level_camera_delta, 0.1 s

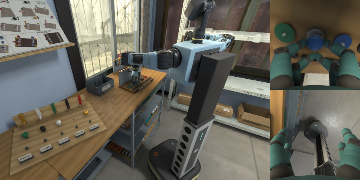R 479 406 1245, 0 100 0, 98 0 -20, 112, tips 19 -66 131, 19 66 131, -19 66 131, -19 -66 131. L 8 623 1169, 0 100 0, 47 0 88, 26, tips 19 21 130, 19 -22 131, -19 -5 130, -19 5 130. Base. Camera 676, 0 52 86, 100 0 0

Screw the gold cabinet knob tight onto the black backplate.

R500500500500500500500i500500500m500500500r500500500 L491500492500571500485t500475489i500538478m500533474r500467474 B500500500
